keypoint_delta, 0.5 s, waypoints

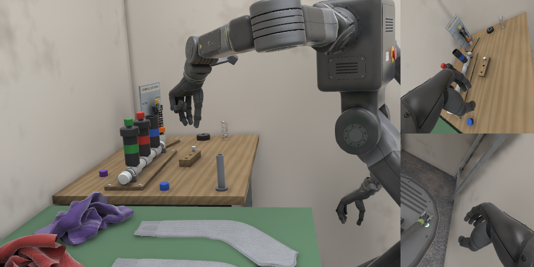R 534 703 1580, 0 100 0, -86 0 51, 40, tips 15 20 124, 21 74 126, 4 75 125, -12 75 122, -28 77 109. L -37 214 1209, -1 100 0, 50 1 -86, 32, tips 15 -24 125, 24 -71 125, 6 -71 125, -10 -40 66, -21 -39 59. Base. Camera 1180, -1 20 98, 100 6 0

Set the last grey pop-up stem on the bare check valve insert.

R500500500504500498496500502t500500500i500500500r500500500l500500500 L563538393499499503503499495t500500500i500500500m501500500r500500500l500500500 B500500500
